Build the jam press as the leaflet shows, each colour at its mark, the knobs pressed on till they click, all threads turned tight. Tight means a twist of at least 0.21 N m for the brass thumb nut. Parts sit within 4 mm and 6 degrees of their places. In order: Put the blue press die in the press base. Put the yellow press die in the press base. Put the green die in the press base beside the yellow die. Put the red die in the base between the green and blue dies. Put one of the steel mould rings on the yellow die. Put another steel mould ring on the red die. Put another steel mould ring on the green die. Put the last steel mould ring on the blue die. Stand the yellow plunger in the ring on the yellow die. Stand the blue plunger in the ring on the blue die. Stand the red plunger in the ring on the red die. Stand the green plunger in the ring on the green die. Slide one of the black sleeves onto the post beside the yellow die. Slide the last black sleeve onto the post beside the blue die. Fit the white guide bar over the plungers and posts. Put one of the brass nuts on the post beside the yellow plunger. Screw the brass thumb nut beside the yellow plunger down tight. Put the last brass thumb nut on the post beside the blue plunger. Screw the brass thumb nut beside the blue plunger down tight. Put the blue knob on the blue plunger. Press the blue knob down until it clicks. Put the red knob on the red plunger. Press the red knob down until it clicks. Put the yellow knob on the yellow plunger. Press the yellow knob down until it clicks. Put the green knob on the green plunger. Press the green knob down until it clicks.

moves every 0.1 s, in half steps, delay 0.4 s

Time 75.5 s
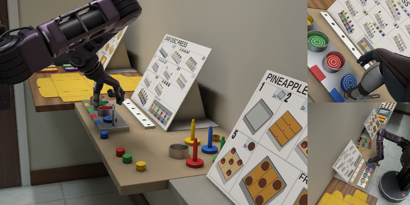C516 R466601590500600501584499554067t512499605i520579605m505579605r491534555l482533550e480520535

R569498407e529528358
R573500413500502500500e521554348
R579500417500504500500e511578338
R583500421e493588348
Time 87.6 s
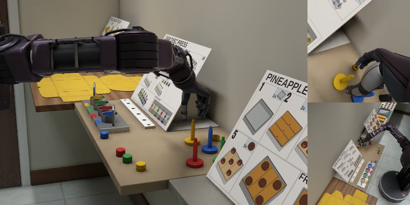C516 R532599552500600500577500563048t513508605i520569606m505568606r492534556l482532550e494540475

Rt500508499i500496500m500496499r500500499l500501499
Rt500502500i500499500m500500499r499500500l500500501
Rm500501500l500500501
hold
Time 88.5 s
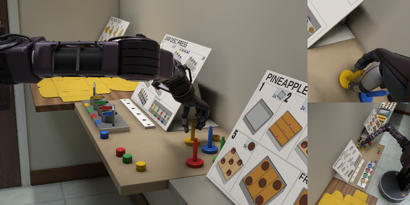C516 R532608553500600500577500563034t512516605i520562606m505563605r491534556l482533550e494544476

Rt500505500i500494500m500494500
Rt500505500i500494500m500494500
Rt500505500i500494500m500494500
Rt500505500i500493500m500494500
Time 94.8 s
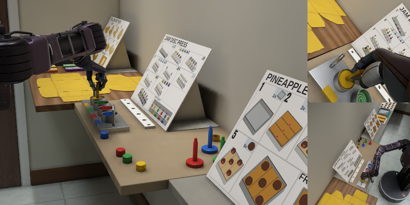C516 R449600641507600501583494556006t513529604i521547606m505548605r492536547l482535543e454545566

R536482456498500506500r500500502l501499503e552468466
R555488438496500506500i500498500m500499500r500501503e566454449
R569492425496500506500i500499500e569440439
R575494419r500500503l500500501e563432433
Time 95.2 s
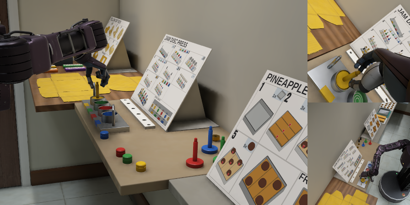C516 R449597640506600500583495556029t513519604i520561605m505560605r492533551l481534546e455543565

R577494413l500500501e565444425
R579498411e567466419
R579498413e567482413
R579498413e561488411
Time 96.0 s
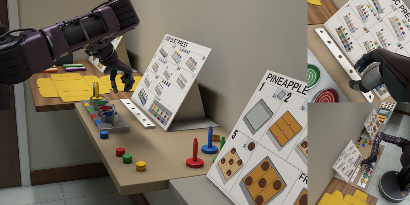C516 R476594611502600499583500556027t513519604i520559605m505559605r492534555l482533550e479527542

R577500413
R575500415500500502500
R577498415
R577498415
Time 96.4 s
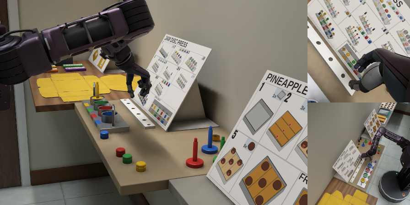C516 R491594595501600499583499556027t513519604i520559605m505559605r492534555l482533550e489527523

R577498415
R577498415
R577498415
R577498415
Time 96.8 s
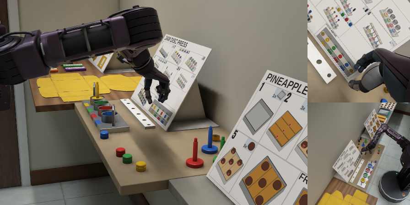C516 R506594578500600499583500556027t513519604i520559605m505559605r492534555l482533550e495530502

R577500415
R577500415
R575502419
R565502427502500500500
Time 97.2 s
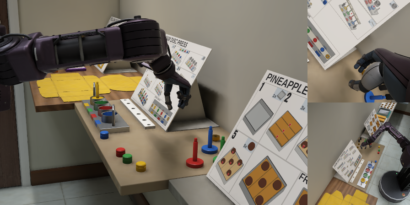C516 R521594561500600499583500556027t513519604i520559605m505559605r492534555l482533550e495535484

R553504440
R536506458
R522504476
hold
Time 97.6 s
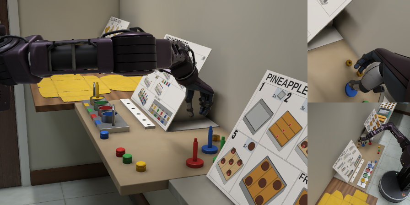C516 R536594545500600499583500556027t513519604i520559605m505559605r492534555l482533550e492540471

hold
hold
R496514502
R498528502
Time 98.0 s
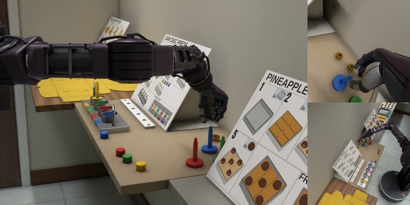C516 R543596538500600500583500556027t513519604i520559605m505559605r492534555l482533550e491542466

R498544502
R498548502
R496546502
R498534502
R498520500
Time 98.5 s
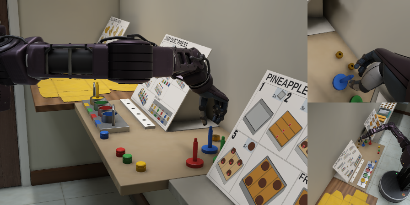C516 R543598538500600500583500556027t513519604i520559605m505559605r492534555l482533550e491543466

hold
hold
hold
Rt500505500i500494500m500495500
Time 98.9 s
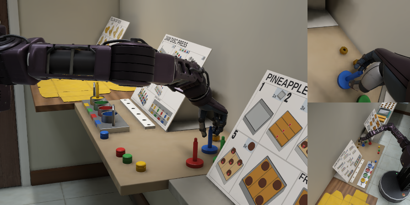C516 R543606538500600500583500556027t513519604i520559605m505559605r492534555l482533550e492545468

R498498502
R498496502i500494500m500495500
Rt499504500i500494500m500495500
Rt499504500i500494500m500495500
Rt500504500i500494500m500495500
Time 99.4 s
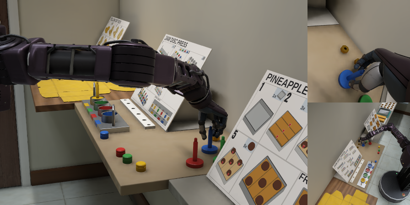C516 R543608538500600500583500556025t513520604i520558606m505558605r492534555l482533550e492545468

Rt500504500i500494500m500495500
Rt500504500i500494500m500495500
Rt500501499i499497499m500499499
Rt501508498i499496498m500497498r500500499
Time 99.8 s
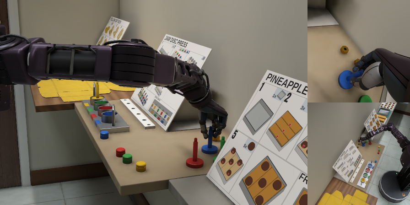C516 R543607538500600500583500556012t512526604i520550606m505551605r492534555l482533550e492545468

Rt502514495i498494497m500494497r500500497l500500498
Rt502513496i499498498m500495498l501500498
R498496500i499499498
R498482500r500500498l501500498
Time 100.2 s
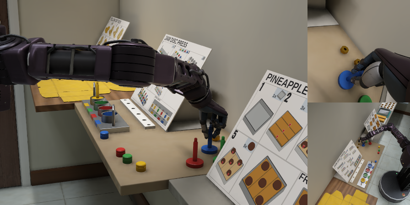C516 R543607538500600500583500556006t512528605i521545606m505548606r492534555l482533550e492545468

R498464502i499497497r500500498
R492436506
R484414510t501510497i499495498m499494497r500500498l500500498
R470404520
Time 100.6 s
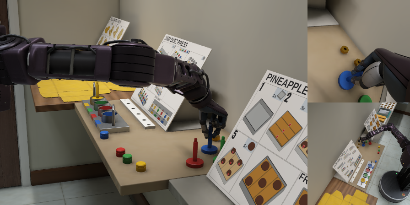C516 R543607538500600500583500556004t512529604i520544606m505547605r492534553l483533548e492545468

R456408530r499500498l500500498
R436422543t501512496i499494498m500493497r499501498
R422438553t501514495m500493496l500501499e504468520
R409458561i498493498m500492496
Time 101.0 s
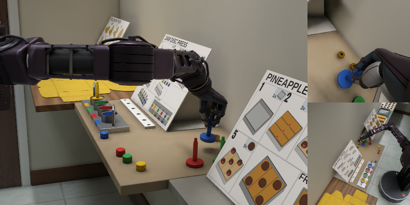C516 R542597539500600500583500556004t513530604i520545605m505548605r492534551l483533546e491543466

R401472567t501515495m500491496r500501499l500501499
R399486569l500501499
R397494571
R395498571e509464570
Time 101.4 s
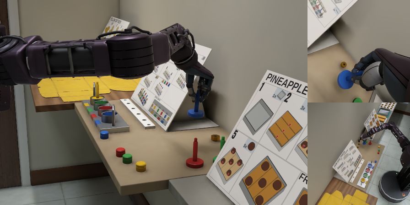C516 R531582546500600500583500556003t513530604i520544605m505548605r492534548l482533544e491539468

R395500571e501448582
R397500569e493436590
R395500571e485434600
R395504571e475432606
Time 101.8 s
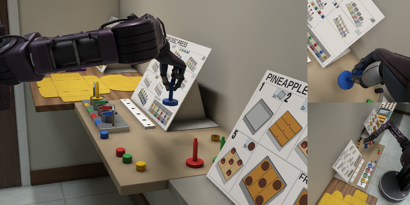C516 R513578559500600500583500556003t513531604i520544605m505548606r492535547l482535543e493533477

R397510569e467442612
R401522565t500514494m499490494r500501499e457450614
R407534561e459472612
R424552551e469500598
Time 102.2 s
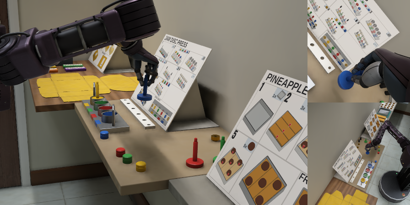C516 R493578572500600500583500556003t513531604i520544605m505548606r492535547l482535543e493522495

R444562538e483524578
R468558520
R486544508
R496524502
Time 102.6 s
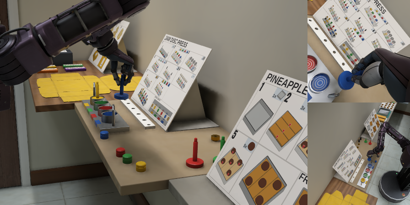C516 R474582585500600500583500556003t513531604i520544605m505548605r492536547l482535543e485512517

hold
hold
hold
hold
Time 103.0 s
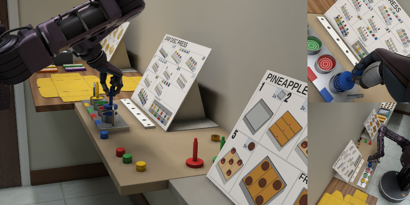C516 R467593591500600500583500556002t513531604i520544605m505548605r492536547l482535543e483517528

R490500498504500492500
R484502496508500486500e484488518
R486504496508500488500e480482520
R492506498e484484514
R498510500t499514495i499495498m500491496e494496508
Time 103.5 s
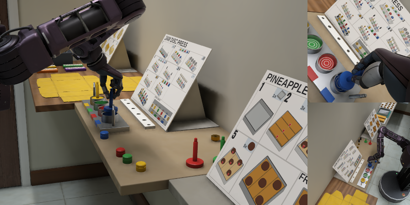C516 R467594591500600500583500556002t513531604i520544605m505548605r492536547l482535543e483518529

R498516500e498506508
R498518500
R498518500
R498518500
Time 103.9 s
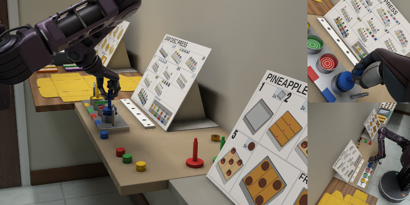C516 R465595590507600504582492556002t513531604i520544605m505548605r492536547l482535543e480516532

R498516500
hold
hold
hold
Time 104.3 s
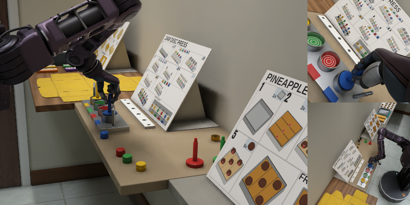C516 R466599590506600504582492556003t512531604i520543605m505548605r492536547l482535543e480517533

Rt500507498i499498499m500495498
Rt500499500i500499500m500499500
R498498500t500498500i500502500m500502500
R498494500t500496500i500504500m500504500
R498482500498500502500t500490500i501515500m500511499r500500501l500500501
R502468496498500504500t501489500i500516499m500511499r500498505l501498502
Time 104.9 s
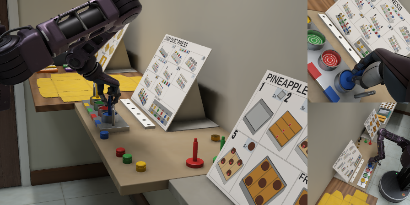C516 R466600590506600504582492556003t512530604i520544605m505548606r492536547l482535543e480519534

R516462480496502506500t501494500i500510500m500506500r500499504l500498504
R532466460496502506500l500499503e519474436
R553474438496502506500r500500502e529480410
R565480421496502506500i500499500l500501503e535492390
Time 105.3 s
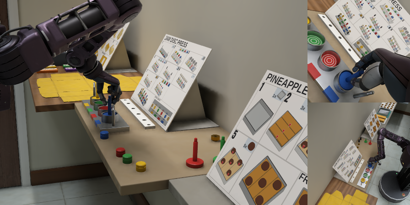C516 R466598590505600504583493556019t512523604i520553606m505556605r492536547l482535543e480518534

R573488411r500500502
R575492409498504502500r500500502l500500501e539534364
R577496409l500500501e533558358
R577498409r500500502e523572352
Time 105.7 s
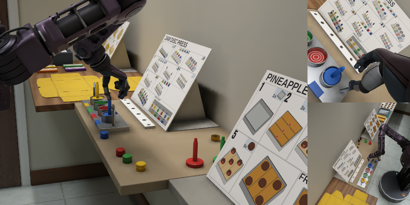C516 R473592582501600501583498555028t513519604i520560605m505559605r492534552l482533547e484513522

R577500407498502498500l501500501e509582352
R577500407500504498500l501499501e493590360
R577500407e479592370
R577500407500504500500e467590382
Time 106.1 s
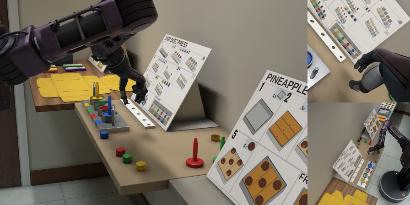C516 R488591564499600500584500554028t513519604i520559605m505559605r492534554l481533549e491519496

R579500407498504500500e461580398
R577500407498504498500
R577500407498504498500
R575504409
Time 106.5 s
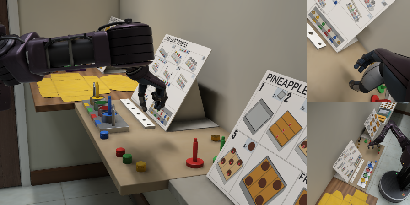C516 R503591546500600501585500552028t513519604i520559605m505559605r492534555l482533550e491535469

R571508417
R563514427500502498500
R544518448
R526520468
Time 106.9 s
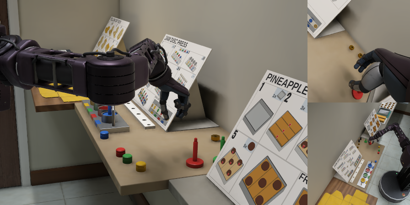C516 R518591527500600500587500550028t513519604i520559605m505559605r492534555l482533550e483549451

R510512488498502500500
hold
R500500502
hold
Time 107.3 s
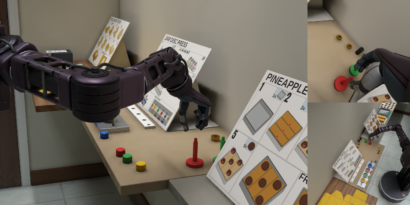C516 R529594514500600500587500549028t513519604i520559605m505559605r492534555l482533550e476555444

hold
R498514502
R500528504
R500544504
R500548504
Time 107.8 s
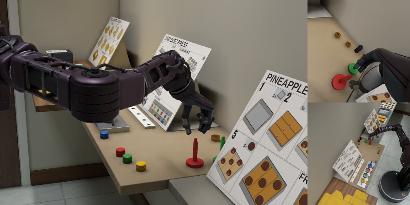C516 R530595513500600500587500548028t513519604i520559605m505559605r492534555l482533550e476555443

R498546502
R498534502
R498520500
hold
